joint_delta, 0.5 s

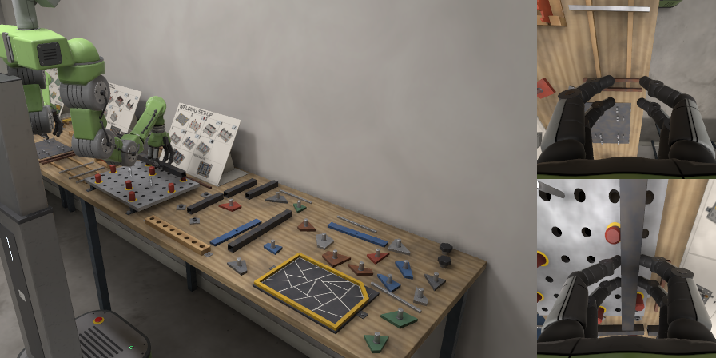R joints -26 0 47 66 121 147 146, 482 4 91, 1 1 -100, 100 2 1, 19, tips 18 -12 145, 18 23 146, -18 21 146, -18 -13 145. L joints 61 -21 86 49 62 -150 -1, 275 550 155, 0 0 -100, -100 3 0, 34, tips 19 25 146, 18 -25 147, -18 -25 147, -18 25 147. Torso joints 787. Base. Camera -648 -1572 873, 69 59 -41, 65 -76 0

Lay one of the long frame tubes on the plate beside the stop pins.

R500520427519555430554485t500523488i500465483m500460477r500532481 L500499500501500500500501t500501500i500499500m500500500r500500500 B500500500
